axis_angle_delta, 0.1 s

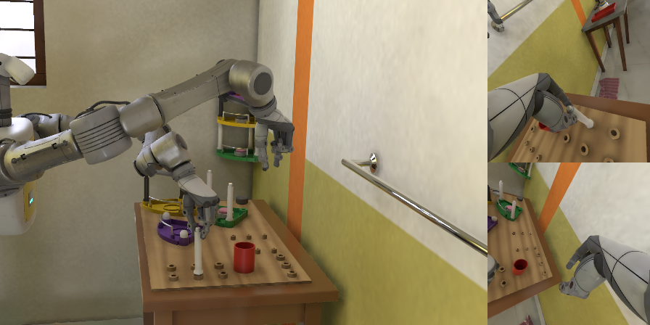R 729 -365 341, 0 0 -100, 77 64 0, 17, tips 15 27 134, 17 75 135, 7 47 80, -11 43 71. L 573 -266 135, 1 -1 -100, -71 70 -2, 2, tips 16 -37 134, 19 -63 135, 7 -47 71, -11 -45 62. Base. Camera 364 -1765 663, 20 95 -22, 98 -20 3

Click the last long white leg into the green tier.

right position: 0.0 0.0 0.0; gripper: 1.7; thumb: 0.0 0.1 0.0; index: 0.0 0.0 0.0; middle: 0.0 0.0 0.0; ring: 0.0 0.1 -0.1
left position: 0.0 0.0 0.6; rotation: 0.07 0.06 -1.00 0.5; gripper: 0.0; thumb: 0.4 -2.7 -1.1; index: 0.4 2.4 -1.1; middle: 0.0 -0.1 -0.2; ring: 0.0 0.0 -0.1
base: 0.0 0.0 0.0
